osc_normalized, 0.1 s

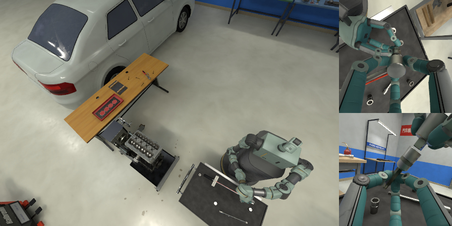R 518 -8 962, 81 50 31, 59 -75 -31, 3, tips 0 -15 146, 2 5 144, -8 4 143. L 521 -50 1044, 0 48 -88, 1 88 48, 23, tips 0 23 145, 17 -11 146, -13 -9 145. Base. Camera 789 -522 2515, -37 -34 -87, -56 82 -9

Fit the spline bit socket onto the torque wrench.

[-0.001, -0.003, 0.008, 0.000, 0.000, 0.000, 0.50, 0.000, 0.000, 0.000, 0.000, 0.000, 0.000, 0.000, 0.000, 0.000, 0.000, 0.000, 0.000, 0.000, 0.000, 0.000, 0.71, 0.000, 0.000, 0.000, 0.000, 0.000, 0.000, 0.000, 0.000, 0.000, 0.000, 0.000, 0.000]
